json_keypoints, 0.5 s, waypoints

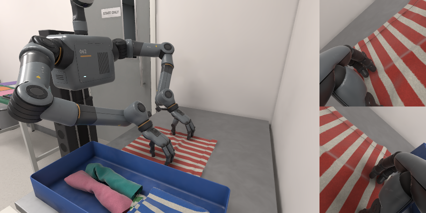R 530 -63 817, 3 1 -100, 100 0 3, 63, tips 17 7 123, 27 86 125, 6 87 124, -16 87 121. L 531 160 816, 2 0 -100, -100 1 -2, 68, tips 17 -2 123, 27 -87 124, 6 -87 125, -16 -87 121. Base. Camera 834 -623 1260, -46 83 -32, 87 49 0
{"right": {"points": [526.4, -64.3, 936.8, 488.6, -63.0, 815.7, 571.2, -63.3, 818.0], "thumb": [16.6, 7.5, 123.2], "index": [27.2, 86.4, 124.8], "middle": [5.6, 86.7, 124.4], "ring": [-16.1, 86.5, 120.8]}, "left": {"points": [528.9, 160.3, 936.1, 487.2, 160.1, 815.2, 575.6, 159.3, 817.0], "thumb": [16.7, -1.9, 123.0], "index": [27.2, -86.8, 124.4], "middle": [5.6, -86.8, 124.7], "ring": [-16.2, -86.9, 121.4]}, "base": [0.0, 0.0, 0.000]}

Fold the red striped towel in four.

{"right": {"points": [527.4, -63.8, 935.7, 487.8, -62.5, 814.5, 573.9, -62.8, 816.9], "thumb": [16.9, 4.3, 124.2], "index": [27.3, 86.6, 124.6], "middle": [5.6, 85.8, 124.4], "ring": [-16.1, 87.2, 120.7]}, "left": {"points": [529.9, 160.8, 934.9, 489.4, 160.6, 814.0, 575.3, 159.9, 815.9], "thumb": [16.5, -5.1, 123.9], "index": [27.2, -86.0, 124.9], "middle": [5.6, -86.0, 124.4], "ring": [-16.1, -87.1, 121.4]}}
